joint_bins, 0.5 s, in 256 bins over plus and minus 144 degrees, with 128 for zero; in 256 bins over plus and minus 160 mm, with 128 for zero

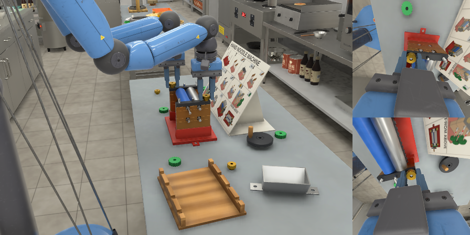R joints -10 21 82 0 -103 -62, 555 -129 160, 0 0 -100, 95 -31 0, 27. L joints -23 16 89 0 -104 95, 500 40 158, 1 0 -100, 95 -30 1, 26. Torso joints 831. Base. Camera 64 -1124 600, 32 85 -42, 93 -37 -4

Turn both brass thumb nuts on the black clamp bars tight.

128 128 128 128 128 149 1 128 128 128 128 128 106 1 128 128 128 128
